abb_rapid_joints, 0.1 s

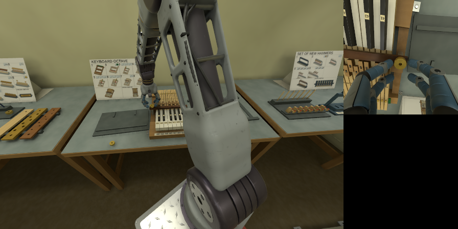R joints 9 30 105 -2 41 -76, 843 -89 100, 6 -3 -100, 36 93 -1, 31, tips 19 -23 147, 18 24 146, -18 23 147, -18 -23 147. Torso joints 385. Base. Head -35 43. Camera 289 142 542, 60 -42 -68, -58 -82 0
MoveAbsJ [8.6,30.4,104.8,-1.7,41.0,-76.1], vmax, fine, tool0;
g_MoveTo 31.2;
Set_thumb [18.7,-23.4,146.8];
Set_index [18.4,23.8,146.4];
Set_middle [-18.4,23.4,146.6];
Set_ring [-18.4,-23.5,146.5];
Set_torso [384.8];
Set_base [0.0,0.0,0.0];
Set_head [-35.2,42.5];

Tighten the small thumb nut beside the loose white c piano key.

MoveAbsJ [8.6,30.5,104.6,1.3,41.3,-107.3], vmax, fine, tool0;
g_MoveTo 30.9;
Set_thumb [18.7,-23.2,146.8];
Set_index [18.4,24.1,146.1];
Set_middle [-18.4,22.8,146.7];
Set_ring [-18.4,-23.1,146.7];
